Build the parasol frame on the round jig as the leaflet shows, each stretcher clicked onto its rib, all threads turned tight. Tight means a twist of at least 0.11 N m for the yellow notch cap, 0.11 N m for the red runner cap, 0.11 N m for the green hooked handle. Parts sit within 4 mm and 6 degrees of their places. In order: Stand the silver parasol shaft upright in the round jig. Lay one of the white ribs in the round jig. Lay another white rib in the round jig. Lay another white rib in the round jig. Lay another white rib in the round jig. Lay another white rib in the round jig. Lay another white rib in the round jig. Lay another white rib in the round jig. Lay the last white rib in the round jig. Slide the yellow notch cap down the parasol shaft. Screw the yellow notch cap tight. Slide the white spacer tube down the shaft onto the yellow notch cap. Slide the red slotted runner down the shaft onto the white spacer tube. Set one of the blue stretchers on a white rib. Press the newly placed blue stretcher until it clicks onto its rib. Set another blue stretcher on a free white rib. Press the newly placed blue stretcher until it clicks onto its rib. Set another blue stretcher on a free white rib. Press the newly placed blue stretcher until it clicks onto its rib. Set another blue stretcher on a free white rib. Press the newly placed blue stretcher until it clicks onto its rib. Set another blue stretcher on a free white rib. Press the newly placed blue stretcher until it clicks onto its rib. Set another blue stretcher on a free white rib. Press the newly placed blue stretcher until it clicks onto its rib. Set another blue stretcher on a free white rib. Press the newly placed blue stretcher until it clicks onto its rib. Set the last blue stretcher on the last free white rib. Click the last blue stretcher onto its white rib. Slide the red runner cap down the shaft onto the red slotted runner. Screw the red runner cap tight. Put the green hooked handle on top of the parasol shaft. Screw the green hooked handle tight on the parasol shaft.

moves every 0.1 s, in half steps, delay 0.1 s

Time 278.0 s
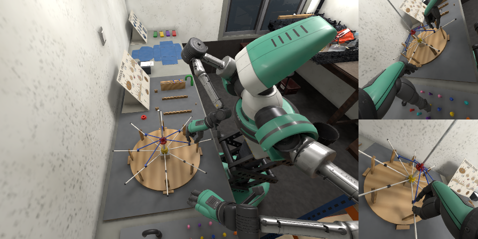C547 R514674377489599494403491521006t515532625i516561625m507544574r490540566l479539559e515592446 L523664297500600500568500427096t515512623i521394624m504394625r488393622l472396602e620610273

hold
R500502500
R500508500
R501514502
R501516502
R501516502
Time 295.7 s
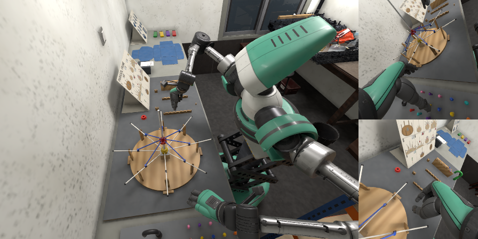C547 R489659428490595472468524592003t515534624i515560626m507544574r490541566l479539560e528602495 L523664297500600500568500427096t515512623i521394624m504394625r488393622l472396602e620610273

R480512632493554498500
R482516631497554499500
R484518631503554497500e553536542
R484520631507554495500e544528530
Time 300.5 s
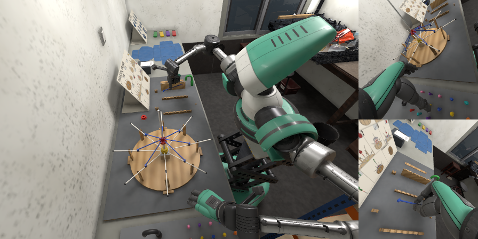C547 R484663474491599492505509600000t515538625i517552626m507544569r490541561l478540556e547613513 L523664297500600500568500427096t515512623i521394624m504394625r488393622l472396602e620610273

R520482368493434498500e468456467
R520484368495434498500e463454459
R521488365499434496500t502507498i500495498m500500499r500501499l501500499
R520488364500434496500
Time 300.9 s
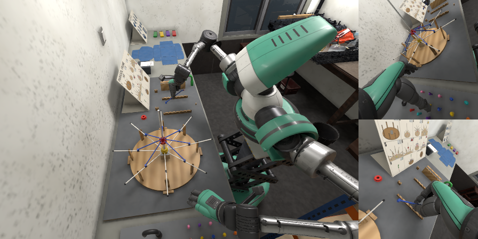C547 R488660446497599487458511590000t515538625i517552626m507544569r490541561l478540556e540604506 L523664297500600500568500427096t515512623i521394624m504394625r488393622l472396602e620610273

R520490364503432497500e449458429
R520492364506432498500e452456420
R522492361506434500500e452462409
R521494359509434501500e455470404
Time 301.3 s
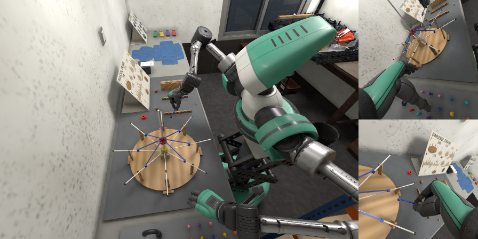C547 R493658418504600493420507560000t516538625i516553626m507544568r490541561l479540555e529594491 L523664297500600500568500427096t515512623i521394624m504394625r488393622l472396602e620610273

R519498360510432503500e459478400
R516500359508434505500e466484395
R515504359507438506500e472490395
R508508360507444506500e476500393
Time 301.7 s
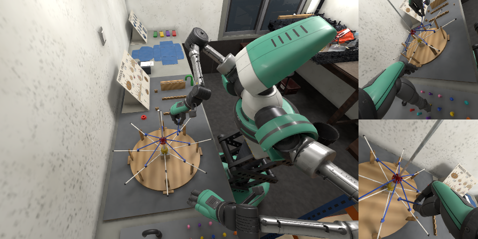C547 R496657389502600504401501517000t516538625i516553626m507544568r490541560l479540555e520589469 L523664297500600500568500427096t515512623i521394624m504394625r488393622l472396602e620610273

R496514362505460507500e482508385
R482522370503478507500e488518378
R457532388500490506500e490530395
R437538413500498504500e490540418
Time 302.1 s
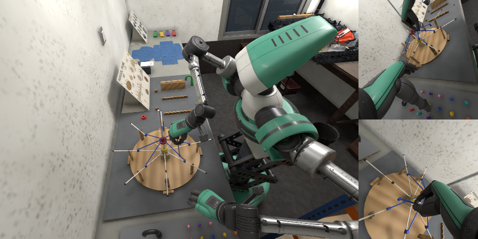C547 R494661362495599509400496491000t516538625i516553626m507544568r490541560l479540555e516589445 L523664297500600500568500427096t515512623i521394624m504394625r488393622l472396602e620609273

R428538446499500503500e490540446
R434532474e489534472
R458518491
R484506498
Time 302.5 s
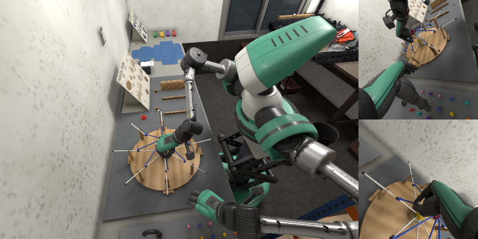C547 R481668352494599510401495491000t516538625i516553626m507544568r490541560l479540555e514597432 L523664297500600500568500427096t515512623i521394624m504394625r488393622l472396602e620609273

hold
hold
R498502501496502501500
R499506503494502502500
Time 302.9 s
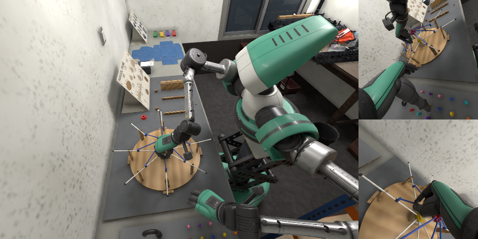C547 R480668352494599509401495491000t516538625i516553626m507544568r490541560l479540555e514598432 L523664297500600500568500427096t515512623i521394624m504394625r488393622l472396602e620609273

R500510504494502502500
R501512504492502501500
R499512503492502501500
R499510503494502500500
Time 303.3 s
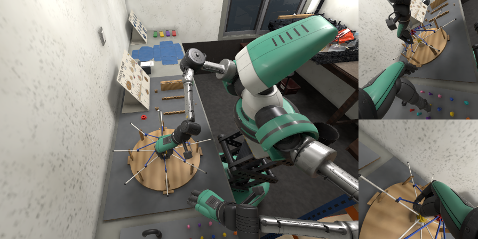C547 R480671352493600504401493493000t516538625i516553626m507544568r490541560l479540555e513598434 L523664297500600500568500427096t515512623i521394624m504394625r488393622l472396602e620609273

R499508503
R499506503497500499500
R500504500
R500502500t501505499i501496499
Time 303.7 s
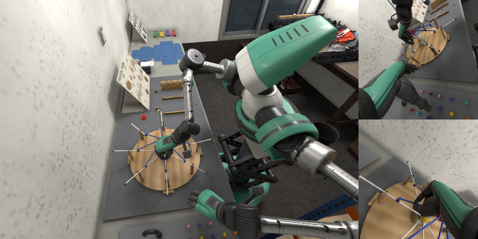C547 R479672353493600502400493494000t516538625i516553626m507544568r490541560l479540555e512600435 L523664297500600500568500427096t515512623i521394624m504394625r488393622l472396602e620609273

Rt500502500i500499500
R498500501t500499500i500501500
Rt500498500
Rt500498500i500502500
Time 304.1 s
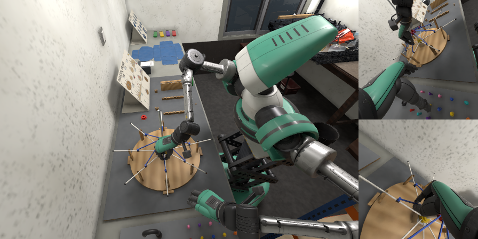C547 R479673353493600501400493494000t515537625i516553626m507544568r490541560l479540555e512600435 L523664297500600500568500427096t515512623i521394624m504394625r488393622l472396602e620609273

Rt500498499i499505500
Rt501495499i499510499m500500501r500500501l500500501
Rt500495499i498513499m500500503r500500502l500500502
Rt500498500i499508499m500500504r500498503
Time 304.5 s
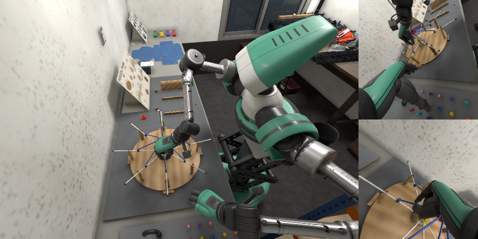C547 R479673353493600501400493494003t516533624i516557626m507544569r490541561l479540556e512600435 L523664297500600500568500427096t515512623i521394624m504394625r488393622l472396602e620609273

Ri500502500m500499503r500499503l500500502
Rt500502500m500500502
Rm500500502r500500502l500500502
R500498500
R500490500l500499501
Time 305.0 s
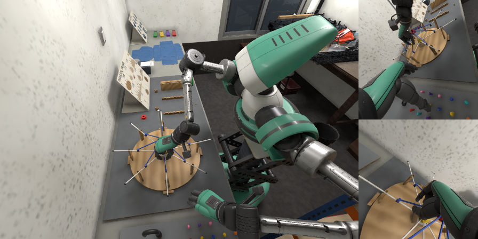C547 R479673353493600501400493494005t515533624i516561625m507543573r490540565l479540559e512600435 L523664297500600500568500427096t515512623i521394624m504394625r488393622l472396602e620609273

R502482499498502501500t500499500r500500501
R507476497495510498500
R513474495489520494500
R517478489483532489500e506494487
